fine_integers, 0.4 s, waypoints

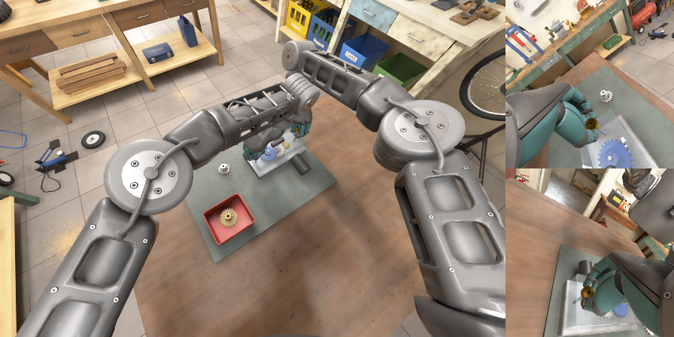R 590 -219 109, -1 -1 -100, -100 0 1, 16, tips 15 32 124, 24 63 125, 6 62 125, -10 40 63. L 516 -60 111, 0 -1 -100, 38 -92 1, 17, tips 15 -31 124, 24 -63 125, 6 -63 124, -10 -40 63. Base. Head -8 64. Camera 222 -8 597, 44 -6 -90, -13 -99 0
58952,-21861,10948,22171,-22078,-10,1583,1530,3188,12362,2365,6338,12510,629,6204,12460,-987,4035,6305,51592,-6045,11132,30753,6154,-15,1673,1499,-3105,12376,2387,-6273,12514,571,-6284,12428,-979,-4011,6324,0,0,0,-1346,11124

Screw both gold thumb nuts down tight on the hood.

59051,-21959,11037,11685,-28990,56,107,1691,4687,11962,2248,5458,12229,619,5509,12160,-986,4139,5794,51632,-6075,11089,30628,-6455,-106,136,1622,-4634,11880,2201,-5378,12227,588,-5744,12239,-980,-4031,5830,-2,5,1,-1350,11122
